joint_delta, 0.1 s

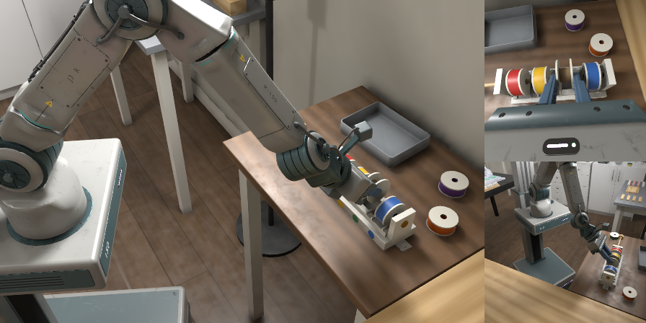R joints 5 36 -5 109 -79 -28 -127, 684 -7 873, 64 32 -70, 45 -89 0, 26. Torso joints 461. Camera 438 -685 1591, 0 73 -68, 100 -5 -4

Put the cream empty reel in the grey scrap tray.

R494461497492409507602495
